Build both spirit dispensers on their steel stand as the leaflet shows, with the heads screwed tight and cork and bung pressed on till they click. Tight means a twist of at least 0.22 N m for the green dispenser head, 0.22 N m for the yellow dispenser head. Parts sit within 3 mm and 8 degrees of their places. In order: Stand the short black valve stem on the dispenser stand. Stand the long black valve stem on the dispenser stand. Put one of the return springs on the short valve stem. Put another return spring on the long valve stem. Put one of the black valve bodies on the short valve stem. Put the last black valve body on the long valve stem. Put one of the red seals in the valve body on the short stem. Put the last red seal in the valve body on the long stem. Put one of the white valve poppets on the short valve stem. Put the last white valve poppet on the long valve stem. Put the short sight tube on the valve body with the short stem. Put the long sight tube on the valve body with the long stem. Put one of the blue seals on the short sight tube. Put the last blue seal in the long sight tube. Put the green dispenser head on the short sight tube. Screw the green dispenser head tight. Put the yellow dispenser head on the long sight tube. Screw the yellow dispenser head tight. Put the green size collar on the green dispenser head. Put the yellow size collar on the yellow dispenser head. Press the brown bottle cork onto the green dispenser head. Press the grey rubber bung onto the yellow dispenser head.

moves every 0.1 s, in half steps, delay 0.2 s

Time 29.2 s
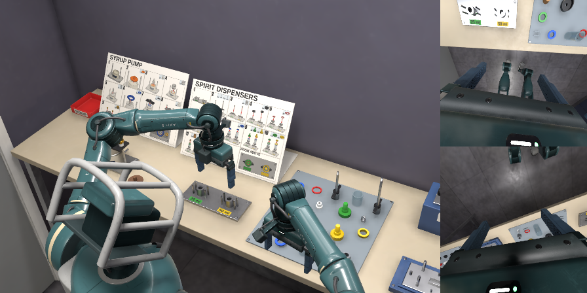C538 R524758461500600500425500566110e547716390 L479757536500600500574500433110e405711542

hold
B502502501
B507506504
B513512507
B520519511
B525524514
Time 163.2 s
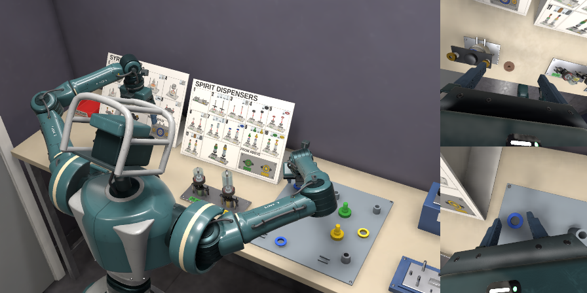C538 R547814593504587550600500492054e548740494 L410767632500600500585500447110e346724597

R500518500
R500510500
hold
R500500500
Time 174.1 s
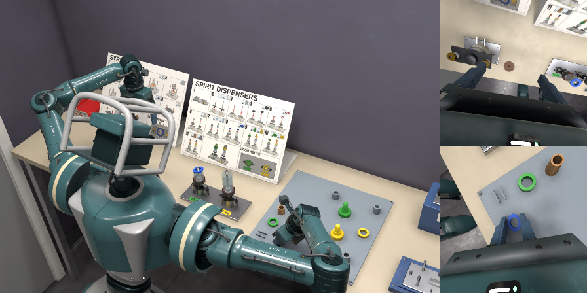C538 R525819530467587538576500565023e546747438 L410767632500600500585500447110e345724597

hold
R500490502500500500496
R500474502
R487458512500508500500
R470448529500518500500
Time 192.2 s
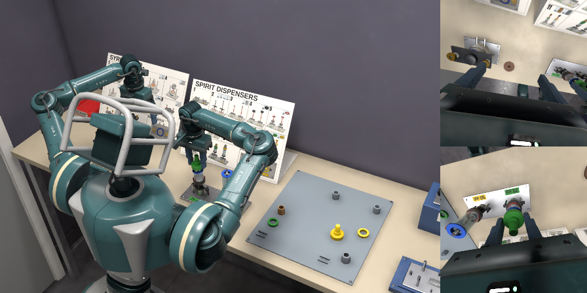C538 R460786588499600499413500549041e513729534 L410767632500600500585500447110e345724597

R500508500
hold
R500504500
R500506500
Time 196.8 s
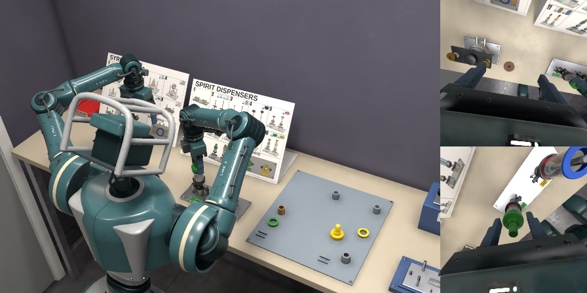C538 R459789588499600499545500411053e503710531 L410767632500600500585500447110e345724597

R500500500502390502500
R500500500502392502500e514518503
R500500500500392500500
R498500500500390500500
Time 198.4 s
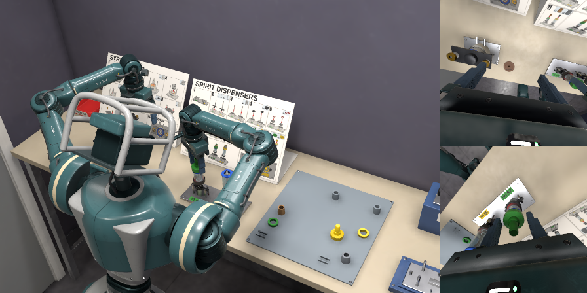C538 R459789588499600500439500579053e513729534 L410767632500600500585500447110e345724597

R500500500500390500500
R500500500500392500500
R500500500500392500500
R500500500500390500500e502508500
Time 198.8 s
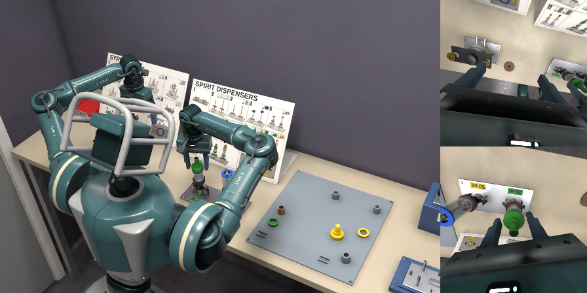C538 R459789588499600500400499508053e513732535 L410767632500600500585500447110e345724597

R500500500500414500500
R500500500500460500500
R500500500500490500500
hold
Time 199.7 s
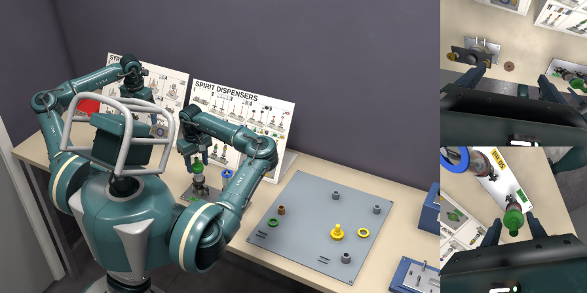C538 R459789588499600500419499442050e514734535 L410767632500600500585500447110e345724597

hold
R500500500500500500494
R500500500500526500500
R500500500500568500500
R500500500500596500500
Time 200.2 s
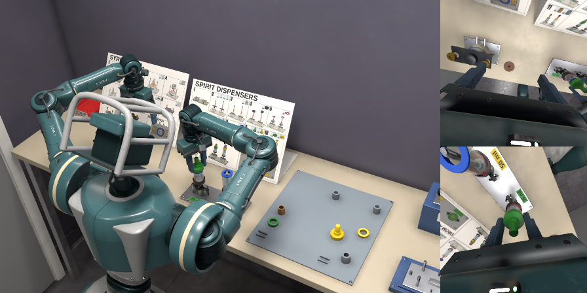C538 R459789588499600500417499444041e514734535 L410767632500600500585500447110e345724597

R500500500500606500500e498484498
R500500500500608500500
R500500500500606500500
R500500500500606500500
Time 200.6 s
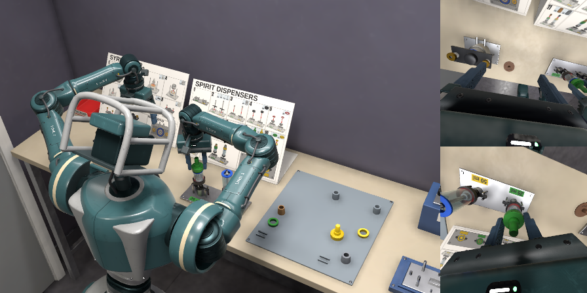C538 R459789588499600500401499512041e513732535 L410767632500600500585500447110e345724597

R502500500500608500500
R502500500498608500500e496484497
R502500500498606500500
R500500500500606498500
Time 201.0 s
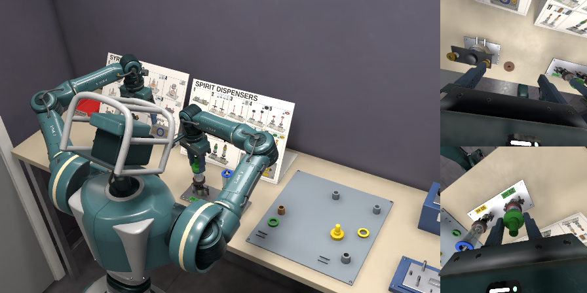C538 R459789588499600500441499580041e513730534 L410767632500600500585500447110e345724597

R500500500500606498500
R500500500500606498500e493478496
R500500500498608500500
R500500500498608500500
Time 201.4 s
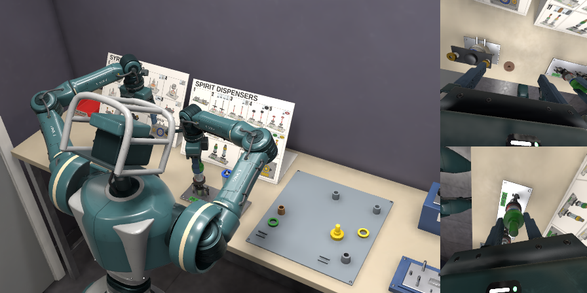C538 R459789588499600500517500599041e512726534 L410767632500600500585500447110e345724597

R500500498500606500500
R500500498500606498500
R500500500498608500500e488478498
R500500500498608500500
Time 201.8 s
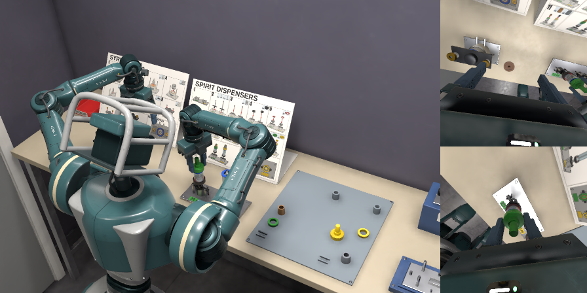C538 R459789588499600500583501556041e511722533 L410767632500600500585500447110e345724597

R500500500500606500500
R500500500500606500500
R500500500500608500500e482472496
R500500500498608498500
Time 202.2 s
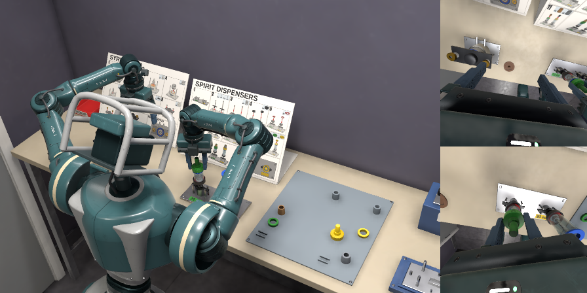C538 R459789588499600500598501478041e508718532 L410767632500600500585500447110e345724597

R500500500498606498500
R500500500500606500500
R500500500500606500500
R500500500500606498500
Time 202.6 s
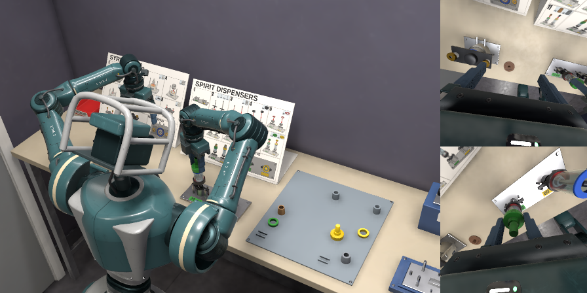C538 R459789588499600499551500414041e505712532 L410767632500600500585500447110e345724597

R500500500498606498500
R502500500498608500500
R502500500500608500500
R500500500500582498500
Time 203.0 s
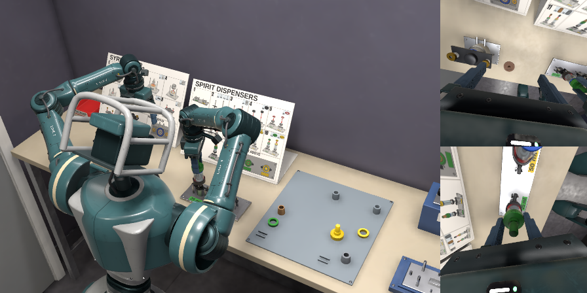C538 R459789588499600500473499404041e500707531 L410767632500600500585500447110e345724597

R500500500500538498500
R500500500500510500500
hold
hold
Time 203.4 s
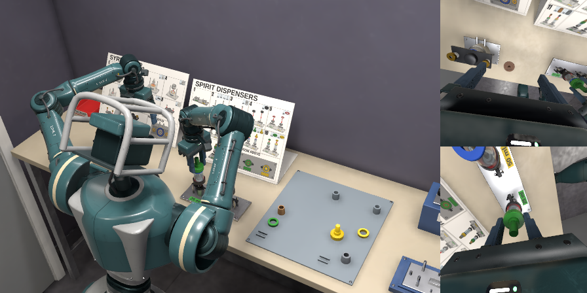C538 R459789588499600500432499427041e496703530 L410767632500600500585500447110e345724597

R500498500500500500512
hold
hold
R500500500
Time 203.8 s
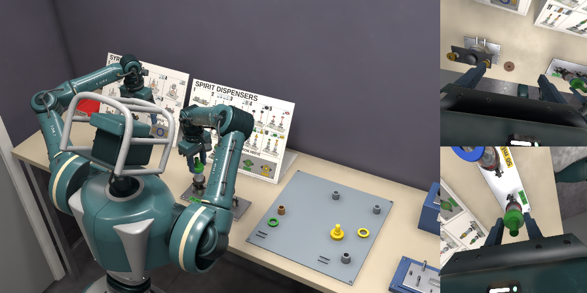C538 R459789588499600500431499427047e496703529 L410767632500600500585500447110e345724597

R500500500500476500500
R500502500500432500500
R500502500500404500500
R502500500500396500500
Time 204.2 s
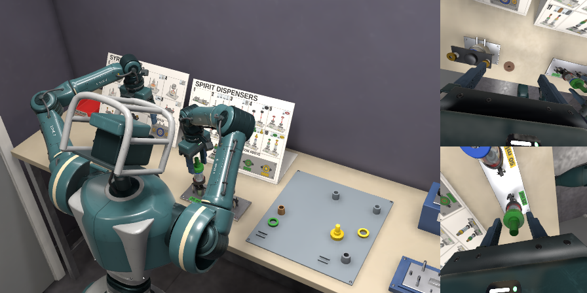C538 R459789588499600500442499418053e496703530 L410767632500600500585500447110e345724597

R500500500500394500500
R500502500500394500500
R500502500500394500500e516520503
R500500500502394500500
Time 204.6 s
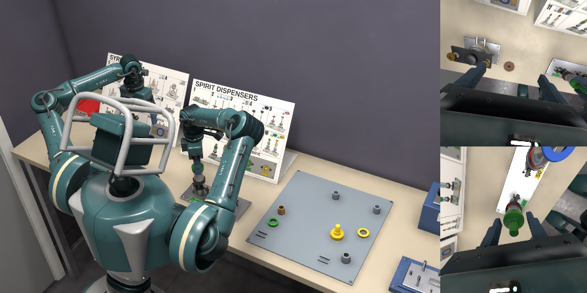C538 R459789588499600499518500402053e502709531 L410767632500600500585500447110e345724597

R500500500502394500500
R500500500500394500500
R500500500500394500500
R500500500500396500500
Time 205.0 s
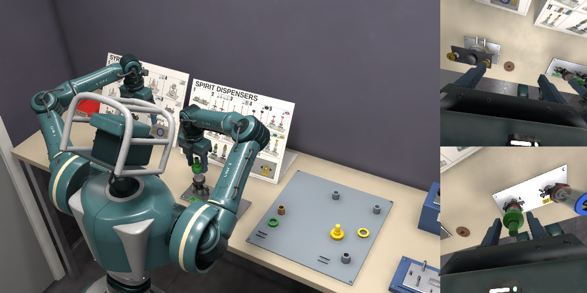C538 R460789588499600500583500445053e506714532 L410767632500600500585500447110e345724597

R498502500500396500500
R498502500500394502500
R500500500500394502500
R502500500500394500500e505514503
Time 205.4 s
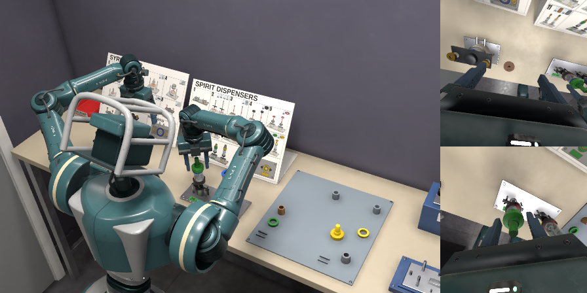C538 R459789588499600500598501521053e509719533 L410767632500600500585500447110e345724597

R500500500500394500500
R498500500500394500500
R500500500502394500500
R500500500500394502500
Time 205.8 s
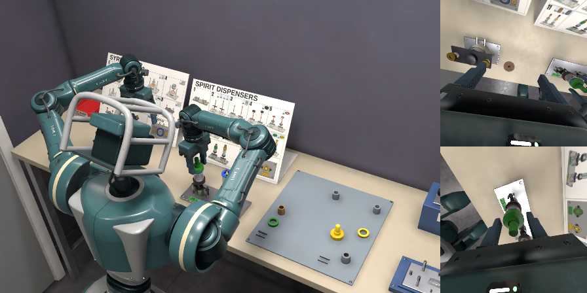C538 R459789588499600499552501585053e511723533 L410767632500600500585500447110e345724597

R500500500500396502500
R500502500500394500500
R500502500500394500500
R500500500500394500500e500508502
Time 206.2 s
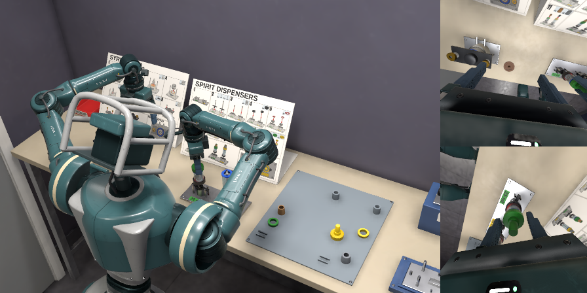C538 R460789588499600500475500597053e512728534 L410767632500600500585500447110e345724597

R500500500500394500500
R498500500500394500500
R500500500500394500500
R500500500500394500500
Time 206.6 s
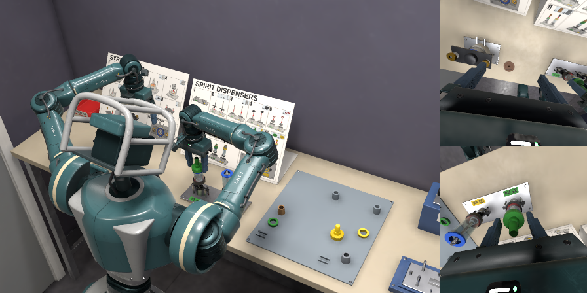C538 R459789588499600499413500549053e513730534 L410767632500600500585500447110e345724597

R500500500500394502500
R500500500500396502500
R500500500500420500500
R500500500500460500500
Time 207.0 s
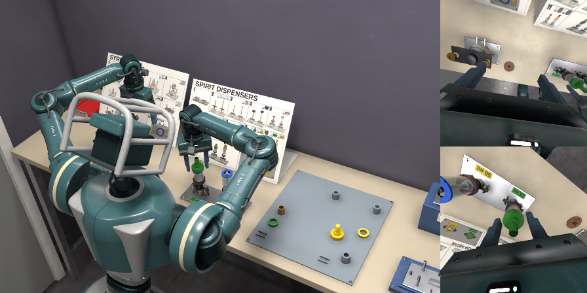C538 R460789588499600499404499471053e513734535 L410767632500600500585500447110e345724597

hold
hold
R500500500500502500484
hold
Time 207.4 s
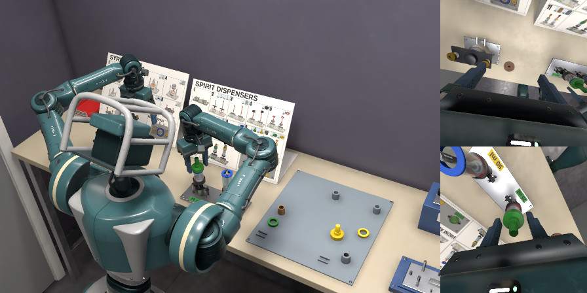C538 R459789588499600499416499446053e514735535 L410767632500600500585500447110e345724597

hold
hold
R500500500500506500500
R500500500500544498495e498490500
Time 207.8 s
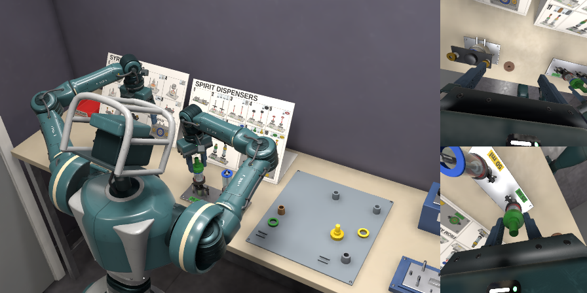C538 R459789588499600499415499447040e514735535 L410767632500600500585500447110e345724597

R500500500500584498500
R500500500500602500500
R500500500500604500500
R500500500500604500500e496484499
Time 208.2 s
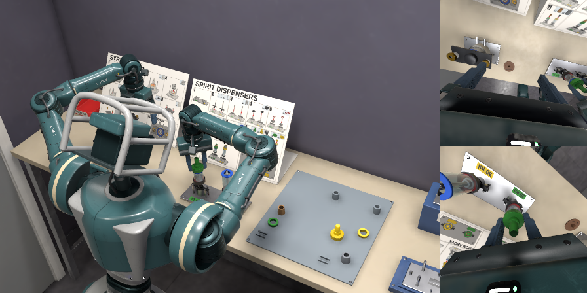C538 R459789588499600499401499486040e513733535 L410767632500600500585500447110e345724597

R500500500500606498500
R500500500500606498500
R502500500500604500500
R502500500498604500500
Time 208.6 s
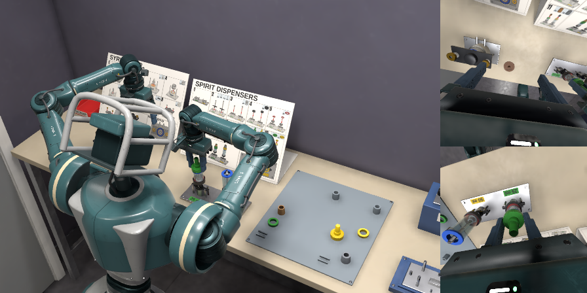C538 R459789588499600500421499561040e513731534 L410767632500600500585500447110e345724597

R500500500498606500500
R500500498498606498500e492478498
R500500498498604498500
R500500498498604500500
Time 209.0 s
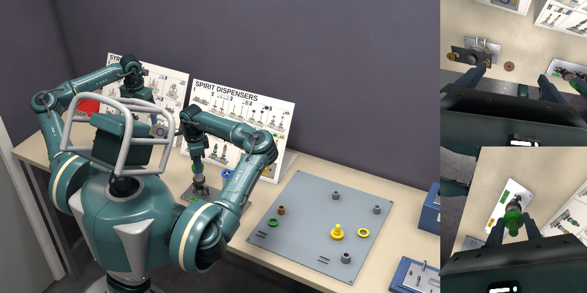C538 R459789588499600500489500599040e513729534 L410767632500600500585500447110e345724597

R500500500500604500500
R500500500498606500500
R500500500498606500500e488478498
R500500498498604500500
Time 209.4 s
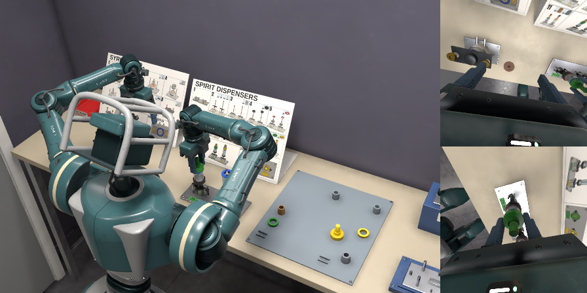C538 R459789588499600500563501578040e511724533 L410767632500600500585500447110e345724597

R500500498500604498500
R500500500500606498500
R500500500498606500500
R500500500498604500500
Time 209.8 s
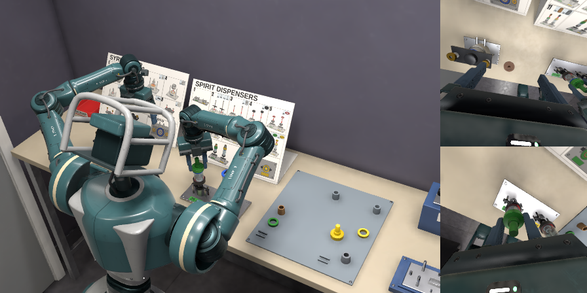C538 R459790588499600500600501510040e509720533 L410767632500600500585500447110e345724597

R500500500500604500500
R500500500500606500500e483472495
R500500500500606500500
R500500500500604498500
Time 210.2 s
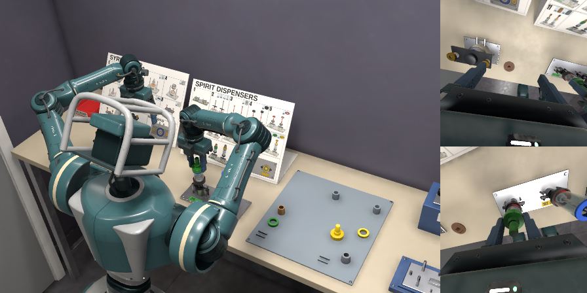C538 R459790588499600500576501435040e507716532 L410767632500600500585500447110e345724597

R500500500498604498500
R502500500498604500500
R502500500500604500500
R500500500500606498500
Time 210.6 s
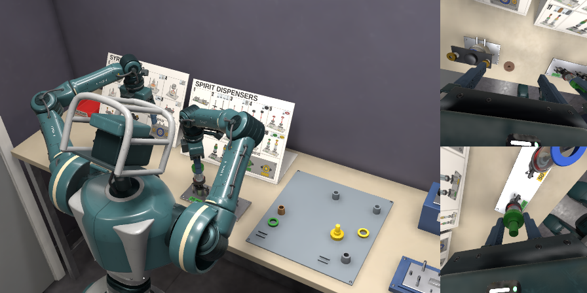C538 R459790588499600499507499400040e503710531 L410767632500600500585500447110e345724597

R500500500498598498500
R500500500498560500500
R502498500500522500500
hold
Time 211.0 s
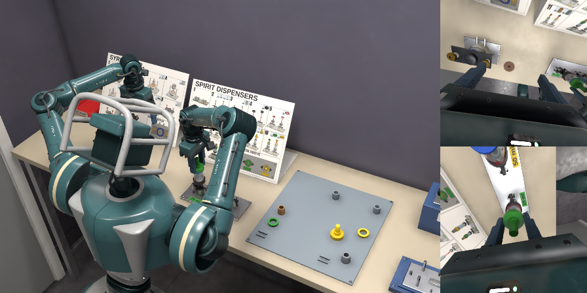C538 R459790588499600499439499421040e497705530 L410767632500600500585500447110e345724597

hold
R500500500500498498513
hold
R500500500500500500500
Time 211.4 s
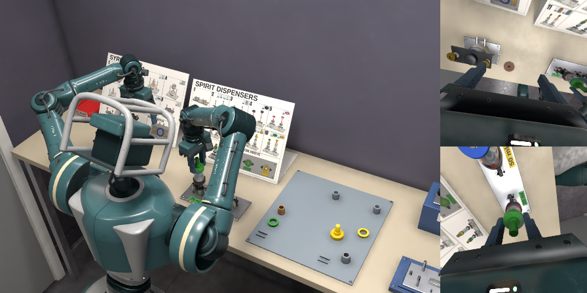C538 R459790588499600499436499424040e497704530 L410767632500600500585500447110e345724597

hold
R500500500500494500500
R500500500500456500500
R500500500500416500500
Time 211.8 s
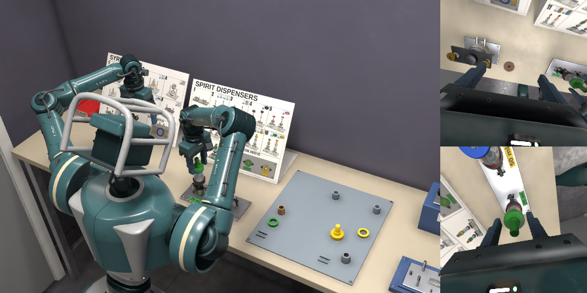C538 R459790588499600500436499423053e497704530 L410767632500600500585500447110e345724597

R500500500500398500500
R500500500500396500500
R500500500500396500500
R500502500502396500500
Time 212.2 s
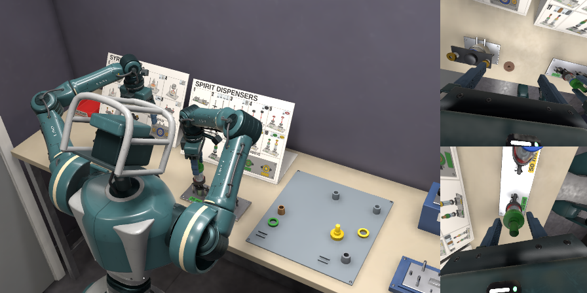C538 R459790588499600499493499400053e501708531 L410767632500600500585500447110e345724597

R500502500502396502500
R500500500500396500500
R498500500500394500500e509518506
R498500500500394500500
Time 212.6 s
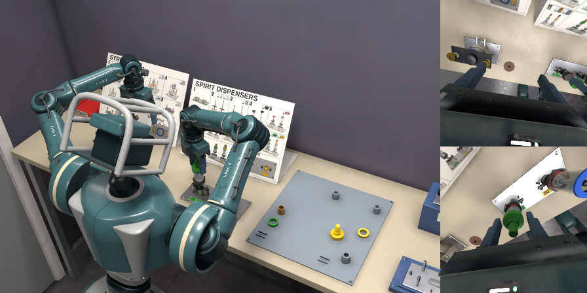C538 R460790588499600500566501425053e506714532 L410767632500600500585500447110e345724597

R500500500500396500500
R502500500500396500500
R500502500500396502500
R498502500500396502500
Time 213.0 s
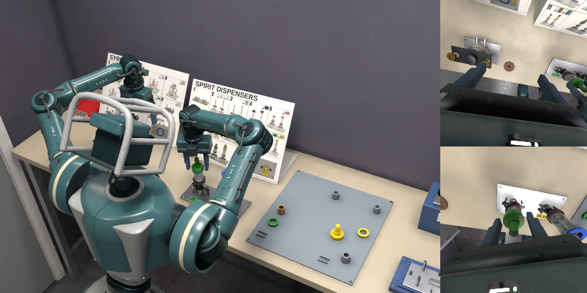C538 R459790588500600499600500495053e508718533 L410767632500600500585500447110e345724597

R500500500500396500500
R500500500502396500500
R500500500502396500500
R500500500500394500500e504510501
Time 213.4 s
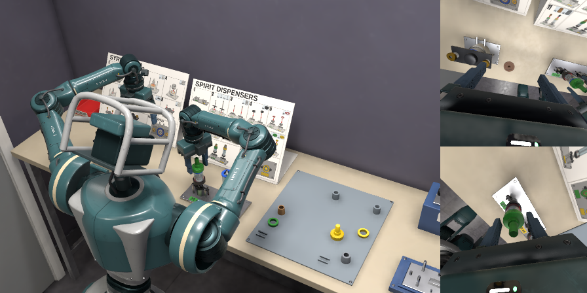C538 R459790588499600499574501568053e511723534 L410767632500600500585500447110e345724597

R500500500500394500500
R498500500500396500500
R500500500500396500500
R500500500500396500500
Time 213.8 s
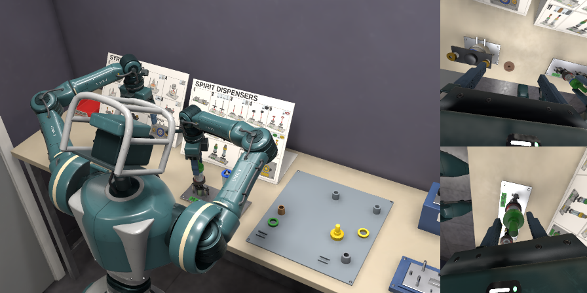C538 R459790588499600500503500600053e512726534 L410767632500600500585500447110e345724597

R500502500500396500500
R500500500500394500500
R500500500500394500500
R500500500498396500500
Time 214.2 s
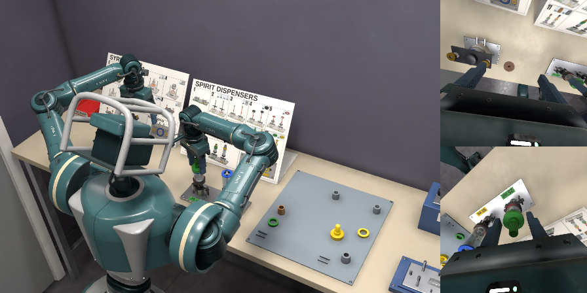C538 R459790588499600500431500572053e513730534 L410767632500600500585500447110e345724597

R500500500498396500500
R500500500500396502500e502506500
R500500500500396502500
R500500500500402500500
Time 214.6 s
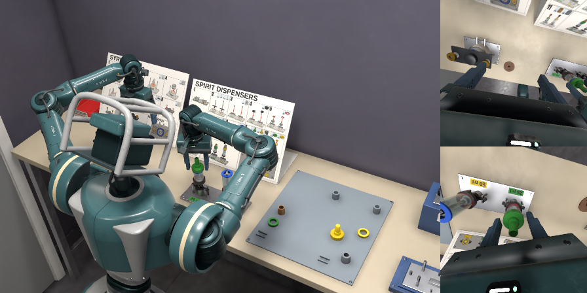C538 R459790588499600499400499501053e513733535 L410767632500600500585500447110e345724597

R500502500500438500500
hold
R500500500
hold
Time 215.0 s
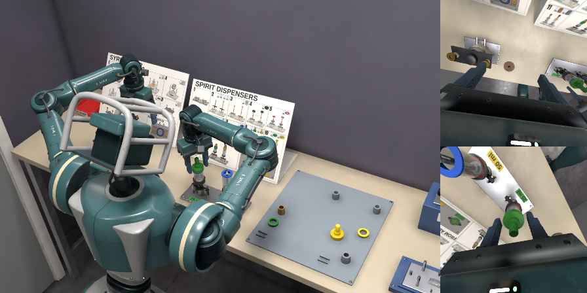C538 R460790588499600499415499447053e514735535 L410767632500600500585500447110e345724597

R500500500500500500483
R500500500
hold
hold
R500500500500508500500
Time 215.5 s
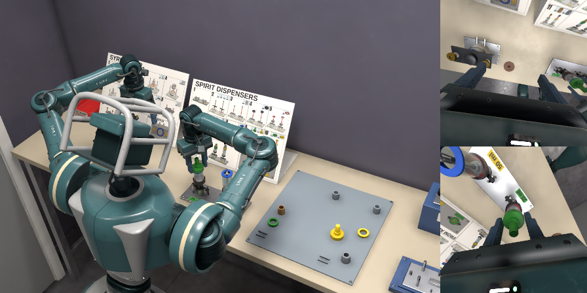C538 R460790588499600499415499447042e514735535 L410767632500600500585500447110e345724597

R500500500500544500494
R500500500500584498500
R500500500500600498500
R500500500500604500500
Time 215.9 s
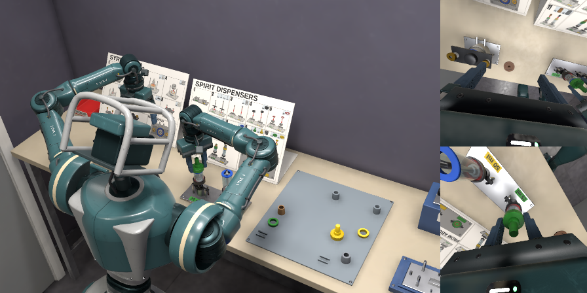C538 R459790588499600499409499459041e514735535 L410767632500600500585500447110e345724597

R500500500500604500500e499480496
R500500500500604498500
R500500500500604498500
R502500500500604500500
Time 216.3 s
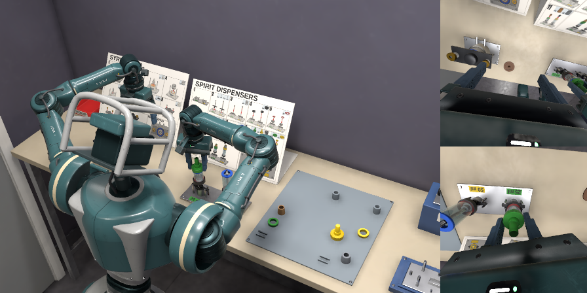C538 R459790588499600500406499535041e513732534 L410767632500600500585500447110e345724597

R502500500498606500500
R500500500498606500500
R500500498498604498500
R500500498498604498500
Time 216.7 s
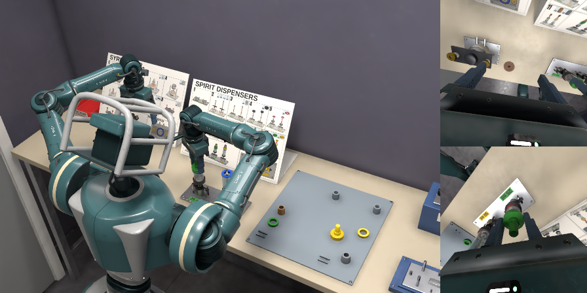C538 R459790588499600500459500591041e513729534 L410767632500600500585500447110e345724597

R500500498498604500500
R500500498498604500500e493478496
R500500498498604500500
R498500498498604500500
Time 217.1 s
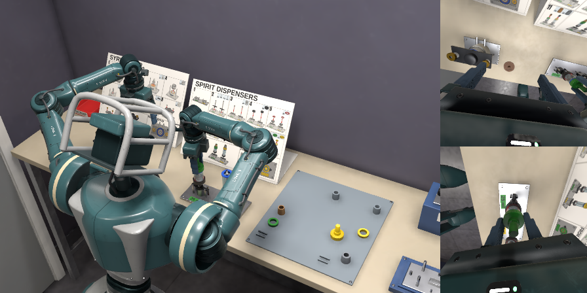C538 R460790588499600500536500593041e512726534 L410767632500600500585500447110e345724597

R498500500500604500500
R500500500500604500500
R500500500498606500500
R500500500498606500500
